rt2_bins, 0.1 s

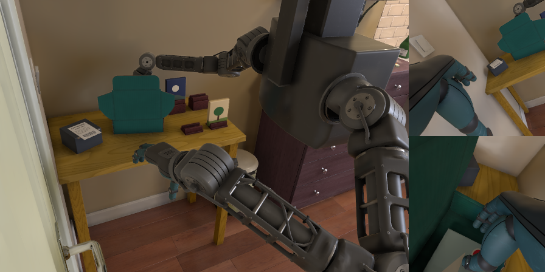R 398 -619 84, -11 18 -98, 98 -17 -14, 50, tips 15 14 124, 21 79 125, 4 79 125, -12 80 122. L 457 90 273, 13 -38 -91, -31 86 -41, 96, tips 15 12 123, 21 -106 124, 4 -106 125, -13 -107 122. Base. Camera 599 653 752, -34 -77 -53, -93 37 7

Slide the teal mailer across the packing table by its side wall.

0 137 124 137 128 126 128 141 128 133 128 128 124 128 128 124 128 128 124 128 128 128 128 128 128 128 0 128 128 128 128 128 128 128 128 128 128 128 128 128 128 128
